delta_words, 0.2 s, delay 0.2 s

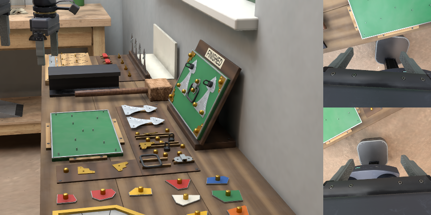R -385 268 1214, 0 100 0, -13 0 -99, 110. L -336 373 1552, 0 100 0, -13 0 -99, 110. Base. Camera 590, 0 32 95, 100 -1 0

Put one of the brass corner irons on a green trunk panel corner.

R right 3 down 1 away 4 tipaway 0 L right 3 down 2 away 4 tipaway 0 B544570500
